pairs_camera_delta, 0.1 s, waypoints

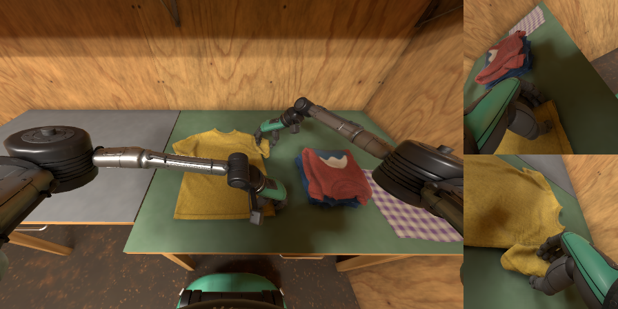R 149 -47 689, -1 68 73, -93 -27 24, 39, tips 15 20 124, 21 74 126, 4 74 126, -13 74 121, -27 76 109. L 119 167 495, 0 68 73, -99 12 -11, 35, tips 15 -22 124, 21 -72 125, 4 -72 125, -12 -73 121, -28 -74 110. Base. Head 0 40. Camera 1293, 0 -68 -74

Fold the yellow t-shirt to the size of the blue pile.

R: position x=+0 y=+3 z=+4 grip=+1 thumb thumb_x=+0 thumb_y=+0 thumb_z=+0 index index_x=+0 index_y=+0 index_z=+0 middle middle_x=-1 middle_y=+1 middle_z=+0 ring ring_x=+0 ring_y=+0 ring_z=+0 little little_x=+0 little_y=+0 little_z=+0 | L: position x=-1 y=+3 z=+3 rotation rx=-0.1 ry=+0.0 rz=+0.0 grip=-1 thumb thumb_x=+0 thumb_y=+0 thumb_z=+0 index index_x=+0 index_y=+0 index_z=+0 middle middle_x=+0 middle_y=+0 middle_z=+0 ring ring_x=+0 ring_y=+0 ring_z=+0 little little_x=+0 little_y=+0 little_z=+0 | base forward=+0 left=+0 turn_left=+0.0 | head pan=+0.9 tilt=+0.1
